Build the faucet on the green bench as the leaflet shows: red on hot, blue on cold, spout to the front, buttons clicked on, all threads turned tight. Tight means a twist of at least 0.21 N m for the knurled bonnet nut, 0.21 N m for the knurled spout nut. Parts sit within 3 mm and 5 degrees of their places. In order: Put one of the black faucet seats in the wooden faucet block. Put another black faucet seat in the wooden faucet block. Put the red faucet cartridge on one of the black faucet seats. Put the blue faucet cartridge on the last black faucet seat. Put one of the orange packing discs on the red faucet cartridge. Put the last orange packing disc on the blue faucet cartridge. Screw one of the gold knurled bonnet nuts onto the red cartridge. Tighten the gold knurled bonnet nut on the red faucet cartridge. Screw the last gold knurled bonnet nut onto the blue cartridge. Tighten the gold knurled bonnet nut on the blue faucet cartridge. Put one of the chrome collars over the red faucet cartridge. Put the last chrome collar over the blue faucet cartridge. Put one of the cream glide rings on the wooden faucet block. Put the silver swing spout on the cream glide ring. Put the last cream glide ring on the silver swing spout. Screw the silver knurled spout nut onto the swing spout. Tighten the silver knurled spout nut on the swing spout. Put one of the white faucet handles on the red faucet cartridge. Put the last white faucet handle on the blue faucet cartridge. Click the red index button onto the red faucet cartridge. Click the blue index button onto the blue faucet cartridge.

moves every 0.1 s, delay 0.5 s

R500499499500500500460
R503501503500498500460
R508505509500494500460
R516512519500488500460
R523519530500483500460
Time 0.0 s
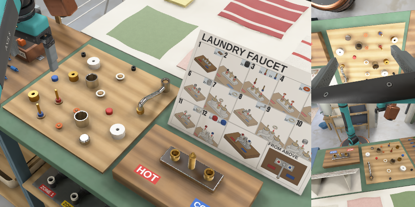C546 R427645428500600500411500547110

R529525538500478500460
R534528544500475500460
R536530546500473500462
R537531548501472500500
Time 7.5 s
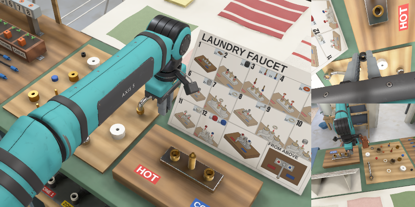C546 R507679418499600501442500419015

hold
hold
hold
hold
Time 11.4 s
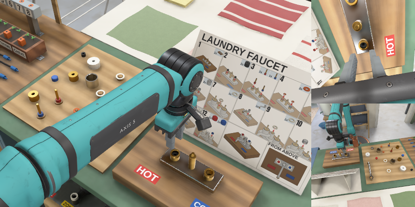C546 R511684401500600500442500419027

R458504562
R458505562
R458504562
R458504563
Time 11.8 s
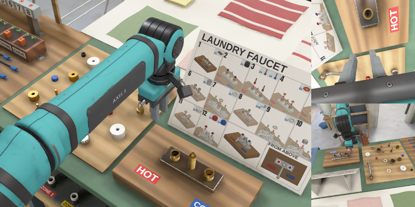C546 R501678418500600499442500419027

R458504562
R458505562
R459505562
R459505562
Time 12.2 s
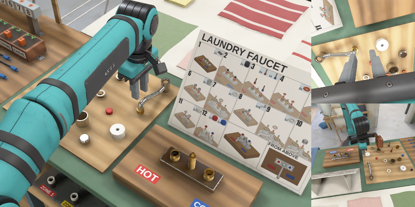C546 R487680438500600499442500419027

R459505562
R459504562
R459504562
R459504562
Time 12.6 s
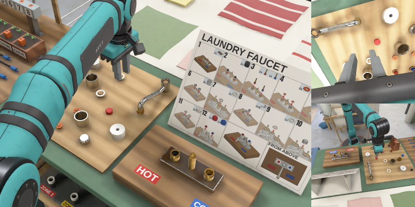C546 R474681459500600499442500419027

R459505562
R460506561
R460509561
R461513559
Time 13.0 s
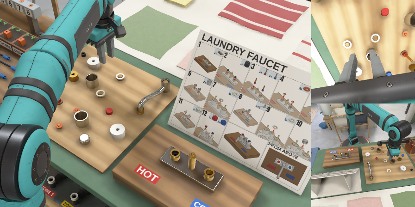C546 R461683479500600499442500419027

R465522553
R471529544
R481530529
R489526516
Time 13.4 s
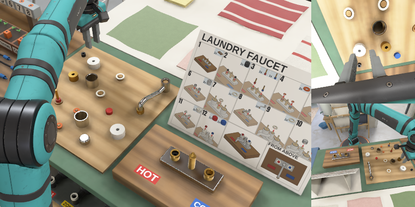C546 R447685500500600499442500419027

R496516506
R499507501
hold
hold
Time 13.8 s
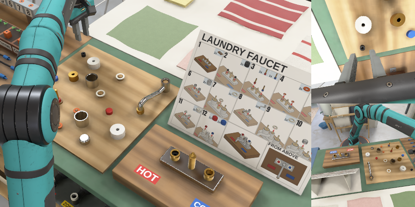C546 R436692517500600499442500419027

hold
hold
hold
R502498498
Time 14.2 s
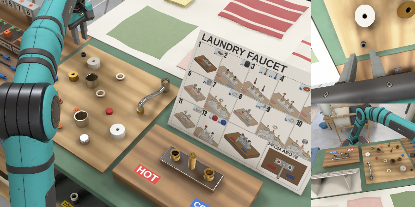C546 R434698520500600500442500419027

hold
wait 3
R500506498
R500515498
R500527498500499500500
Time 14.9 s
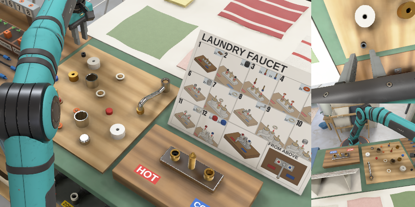C546 R435698520500600500442500419027

R500534498
R500533498
R500527498
R500517499
R500509498
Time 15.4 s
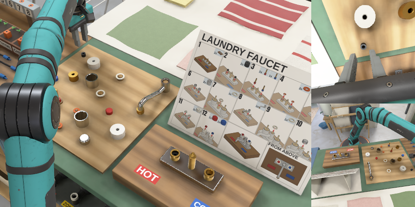C546 R435701520500600500442500419027

R501503499
hold
hold
R500499499500500500480
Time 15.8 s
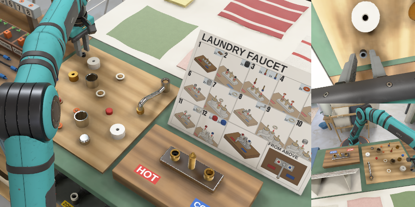C546 R434712520500600500443500418027

hold
hold
hold
hold
